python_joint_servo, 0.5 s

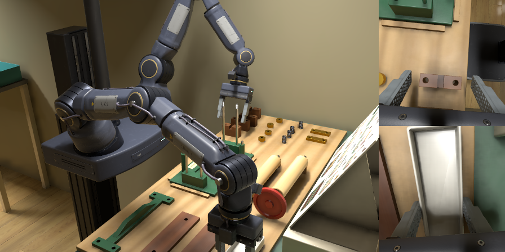R joints 4 75 -43 26 22 79 71, 676 -356 32, 0 0 -100, 100 0 0, 58. L joints 8 20 -15 119 16 46 56, 362 241 85, 0 -45 -89, -100 0 0, 87. Torso joints 551. Base. Camera 995 -989 691, -50 76 -42, 84 54 -5
right.servo_j([0.075, 1.302, -0.744, 0.453, 0.379, 1.375, 1.241])
right.gripper.move(0.058)
left.servo_j([0.145, 0.344, -0.269, 2.070, 0.282, 0.801, 0.970])
left.gripper.move(0.087)
torso.move(0.551)
base.move(0.000, 0.000, 0.000)

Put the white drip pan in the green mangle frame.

right.servo_j([0.064, 1.266, -0.743, 0.461, 0.376, 1.403, 1.246])
right.gripper.move(0.044)
